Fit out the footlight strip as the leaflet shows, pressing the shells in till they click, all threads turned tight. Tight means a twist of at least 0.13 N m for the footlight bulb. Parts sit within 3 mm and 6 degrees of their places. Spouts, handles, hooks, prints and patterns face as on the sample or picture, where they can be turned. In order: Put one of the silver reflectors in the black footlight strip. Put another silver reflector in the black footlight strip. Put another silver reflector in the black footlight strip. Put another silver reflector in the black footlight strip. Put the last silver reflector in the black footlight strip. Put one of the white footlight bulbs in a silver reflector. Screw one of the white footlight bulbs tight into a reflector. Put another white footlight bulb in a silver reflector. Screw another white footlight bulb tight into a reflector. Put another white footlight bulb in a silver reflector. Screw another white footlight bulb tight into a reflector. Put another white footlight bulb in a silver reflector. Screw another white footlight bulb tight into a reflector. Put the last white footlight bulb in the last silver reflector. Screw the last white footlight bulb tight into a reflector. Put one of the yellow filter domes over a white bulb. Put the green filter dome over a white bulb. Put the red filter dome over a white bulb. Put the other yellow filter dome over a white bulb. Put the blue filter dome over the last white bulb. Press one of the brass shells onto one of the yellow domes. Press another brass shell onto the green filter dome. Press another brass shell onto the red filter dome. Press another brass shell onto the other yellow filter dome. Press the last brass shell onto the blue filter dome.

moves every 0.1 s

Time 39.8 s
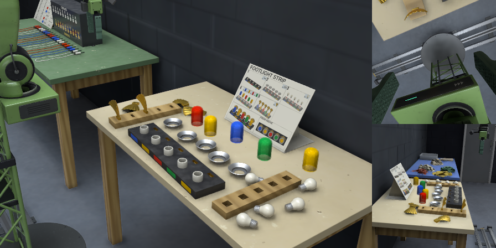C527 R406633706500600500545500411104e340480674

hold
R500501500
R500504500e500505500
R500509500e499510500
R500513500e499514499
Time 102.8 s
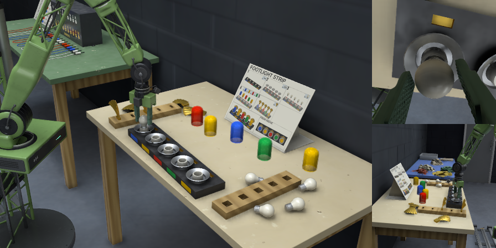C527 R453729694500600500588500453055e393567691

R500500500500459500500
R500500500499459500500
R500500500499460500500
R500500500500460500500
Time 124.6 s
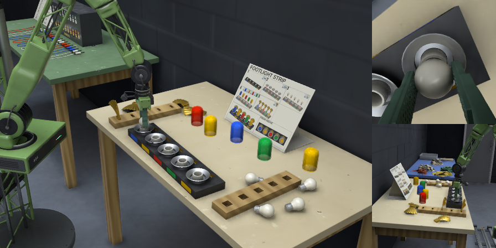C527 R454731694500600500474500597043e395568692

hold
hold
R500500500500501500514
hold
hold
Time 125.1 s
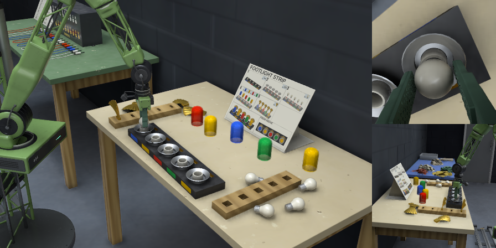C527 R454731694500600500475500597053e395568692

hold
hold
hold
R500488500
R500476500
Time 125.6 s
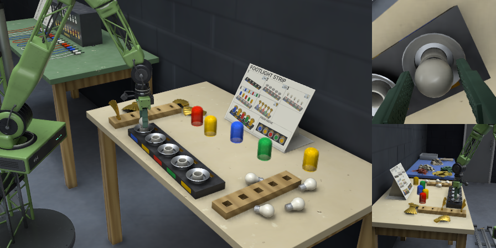C527 R454730694500600500475500597057e393567692

R501475498501500499500
R507482494502501499500
R520490484505502498500
R533496473508502496500
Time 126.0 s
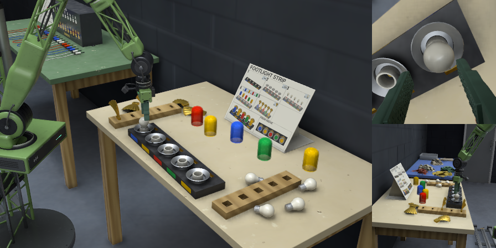C527 R457721691502600504476497597057e388565688

R544502464510503493500
R549504461511503490500
R551505458510503488500
R552505457508504487500
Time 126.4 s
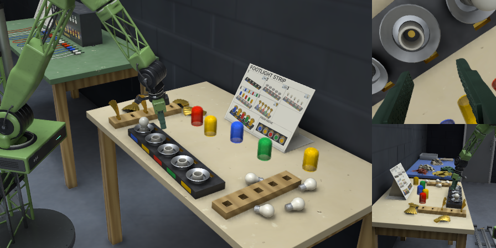C527 R478722674515597519479485597057e397570674

R552505457506505486500
R552505456505505486500
R552505455504506485500
R553505455502506485500
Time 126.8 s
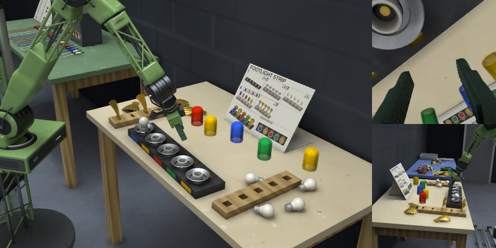C527 R500724654536590525483481597057e407578660

R553505454499507485500
R553505454498508485500
R552504453497508485500
R552504453496509486500
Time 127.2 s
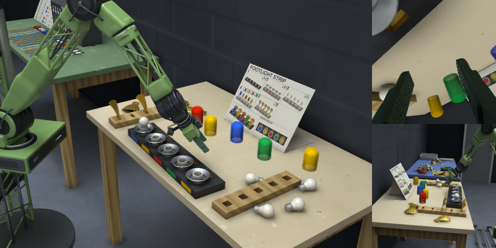C527 R523726634557580518489486598057e416588649

R550505453494510488500
R549507455494510489500
R547510457494509490500
R545514458493509492500
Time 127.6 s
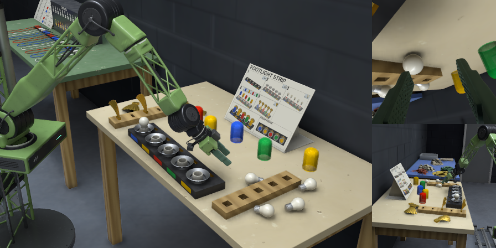C527 R542729616569572505500493600057e427599641

R535516469494507494500
R523518482497505497500
R512511492
R505505498499501499500
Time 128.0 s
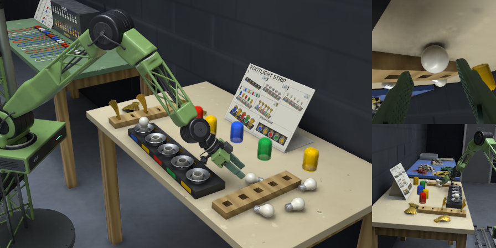C527 R555736604574567494509500600057e435609638

hold
R500500501
R500500501500500500493
R506505501
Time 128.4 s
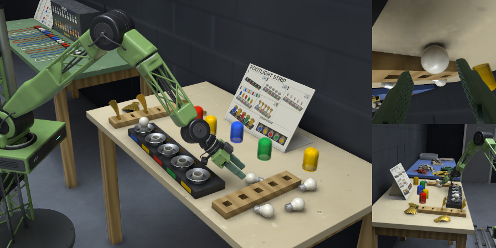C527 R555736604574567493509500600057e435609638

R514513501500499500500
R518517500
R516515499
R513511499
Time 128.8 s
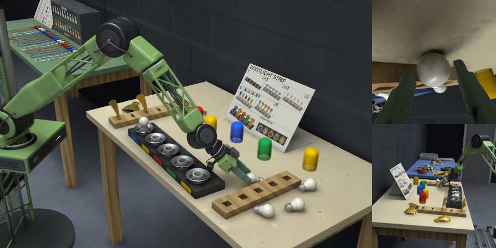C527 R562742604574567494508500600050e441616637

R509508500
R505504500
hold
hold
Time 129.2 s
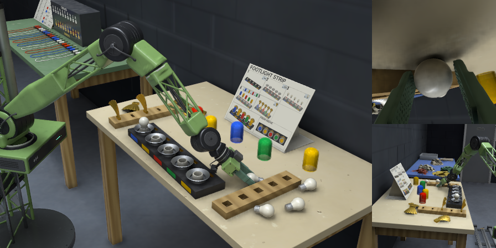C527 R564745604574567494508500600050e443619637

hold
R500500500500500500491
hold
hold
